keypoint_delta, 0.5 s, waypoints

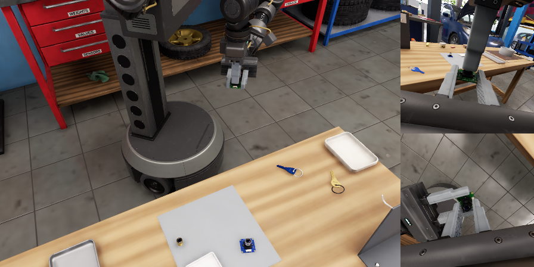R 81 510 737, 0 100 0, -24 0 -97, 19. L 82 539 741, -20 0 -98, -98 0 20, 31. Camera 1393, -3 71 71, 100 4 0

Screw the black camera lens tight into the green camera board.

R501500500459500488538500514 L500500500505500499494500501
